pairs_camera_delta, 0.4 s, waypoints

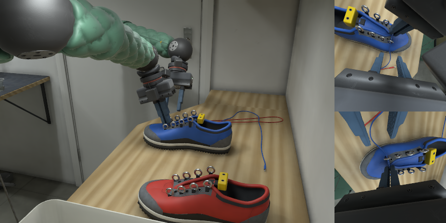R -4 26 934, 32 92 22, 90 -22 -38, 4. L 17 -16 1006, -14 97 -17, -96 -9 25, 36. Base. Camera 467, -1 -92 -38

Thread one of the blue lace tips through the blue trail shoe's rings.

R: position x=-1 y=-4 z=-4 rotation rx=-5.5 ry=+1.3 rz=+1.9 grip=-4 | L: position x=+0 y=+0 z=+0 rotation rx=+0.1 ry=+0.0 rz=+0.0 | base forward=+0 left=+0 turn_left=+0.0
